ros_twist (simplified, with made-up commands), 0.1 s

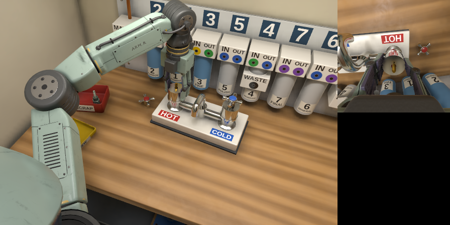R 780 0 112, 0 0 -100, 19 98 0, 49. Camera 154 -195 689, 65 23 -72, 34 -94 1

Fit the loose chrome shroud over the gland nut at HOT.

twist: {linear: {x: 0.000, y: 0.000, z: 0.000}, angular: {x: 0.00, y: 0.00, z: 0.00}}
gripper: {position: 0.066}
